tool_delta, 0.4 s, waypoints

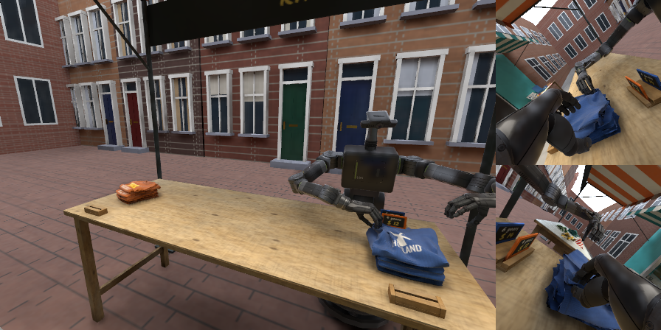R 532 461 871, 47 85 -24, 76 -53 -39, 2, tips 16 41 123, 21 58 125, 4 58 125, -12 56 122, -28 58 109. L 763 370 752, -41 90 15, 85 43 -30, 59, tips 15 -10 124, 21 -84 125, 4 -84 125, -12 -85 122, -28 -87 110. Base. Camera 545, 0 22 98, 100 0 0

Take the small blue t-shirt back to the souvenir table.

R500488496502500501520t499487501i500508500m500509500r500511500l500511500 L500500500500500500501t500500500i500500500m500500500r500500500l500500500 B500500500
